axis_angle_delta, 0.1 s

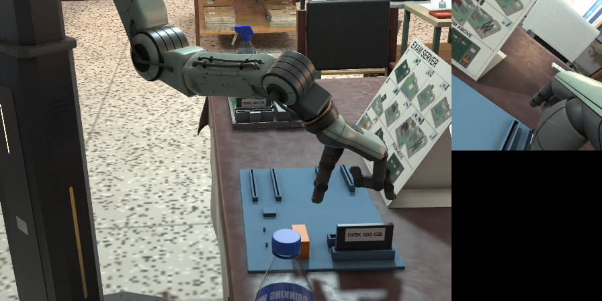R 177 -621 883, 2 0 -100, 73 -69 2, 79, tips 20 -10 148, 19 122 149, 8 52 89, -13 49 79. Base. Camera -669 -1157 1398, 64 66 -40, 71 -70 -2

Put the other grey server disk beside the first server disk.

position: -2.0 -3.4 -0.5; rotation: -0.88 0.36 -0.32 0.6; gripper: 7.8; thumb: 0.0 0.0 0.0; index: 0.0 0.0 0.0; middle: 0.0 0.0 0.0; ring: 0.0 0.0 0.0
base: 0.0 0.0 0.0
